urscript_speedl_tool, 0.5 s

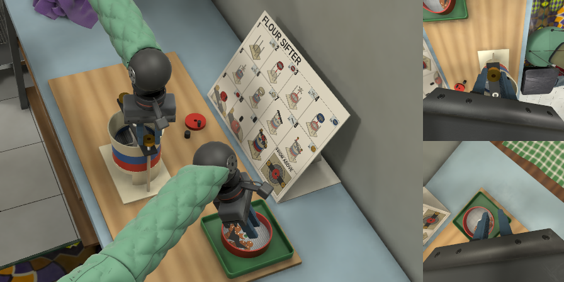R 181 1211 871, 46 88 -9, -19 0 -98, 20. L -56 1158 1069, 0 100 0, -99 0 -13, 27. Base. Camera 1369, 6 73 68, 100 -7 0

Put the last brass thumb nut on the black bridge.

speedl(in_tool([0.000, 0.000, 0.001, 0.00, 0.00, 0.00]), a=5) # right
rq_move(208) # right
speedl(in_tool([0.001, 0.001, 0.020, 0.00, 0.00, 0.00]), a=5) # left
rq_move(254) # left
set_base([0.000, 0.000, 0.000])
